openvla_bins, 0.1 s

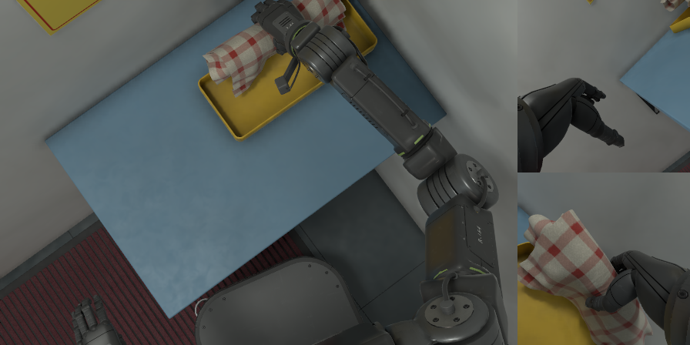R 22 -248 1228, -7 1 100, -63 -78 -4, 50, tips 17 8 104, 18 71 105, 3 71 106, -10 70 102, -23 67 92. L -265 256 1185, -25 -27 93, 43 83 35, 74, tips 13 5 105, 18 -80 107, 3 -83 105, -11 -83 102, -23 -82 89. Base. Camera 1296, -1 -12 -99

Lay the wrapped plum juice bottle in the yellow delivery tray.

127 128 130 130 130 127 110 128 128 128 128 128 128 128 128 128 128 128 128 128 128 128 128 128 128 128 128 128 234 128 128 128 128 128 128 128 128 128 128 128 128 128 128 128 128 128 128
